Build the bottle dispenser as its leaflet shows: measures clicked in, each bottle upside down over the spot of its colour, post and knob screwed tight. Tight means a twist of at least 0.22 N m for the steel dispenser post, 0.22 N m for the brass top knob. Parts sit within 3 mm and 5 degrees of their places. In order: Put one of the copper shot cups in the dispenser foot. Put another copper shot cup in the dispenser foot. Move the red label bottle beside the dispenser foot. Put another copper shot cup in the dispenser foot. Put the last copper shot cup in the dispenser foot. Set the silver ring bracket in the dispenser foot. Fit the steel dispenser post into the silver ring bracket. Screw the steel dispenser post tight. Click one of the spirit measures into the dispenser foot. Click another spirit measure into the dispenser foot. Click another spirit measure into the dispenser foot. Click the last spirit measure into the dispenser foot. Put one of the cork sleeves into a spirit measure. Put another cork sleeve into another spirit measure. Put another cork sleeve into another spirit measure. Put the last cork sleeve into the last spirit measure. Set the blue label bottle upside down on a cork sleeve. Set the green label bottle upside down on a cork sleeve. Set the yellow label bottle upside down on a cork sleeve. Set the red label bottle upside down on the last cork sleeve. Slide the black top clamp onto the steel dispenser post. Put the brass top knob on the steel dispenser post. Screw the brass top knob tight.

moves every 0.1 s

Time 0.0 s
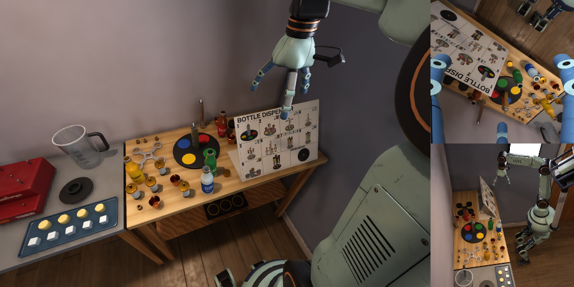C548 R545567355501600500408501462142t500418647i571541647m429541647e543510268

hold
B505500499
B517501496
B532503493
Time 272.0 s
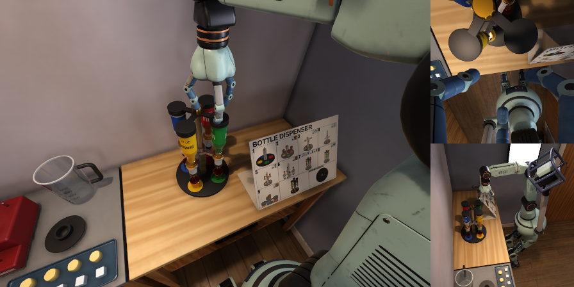C547 R500567341499600500596501471070t500457646i537521646m463522646e541510266

R509495484
R503498495
hold
hold
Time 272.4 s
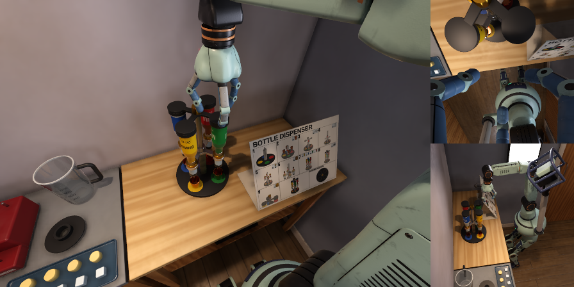C548 R501566338499600500596500471070t500457646i537521646m463522646e543509262

hold
hold
hold
hold
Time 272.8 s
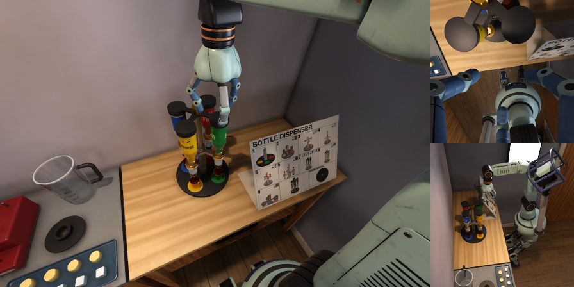C548 R501566338500600499596500471070t500457646i537521646m463522646e543509262

hold
hold
hold
hold
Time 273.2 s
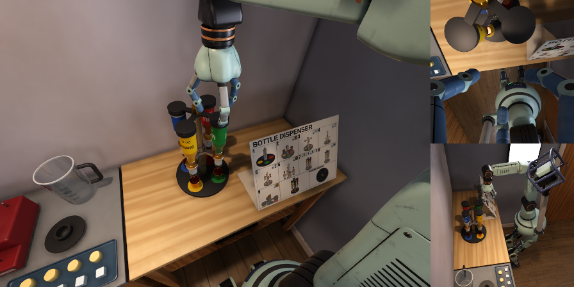C548 R501566338500600499596500471070t500457646i537521646m463522646e543509262

done
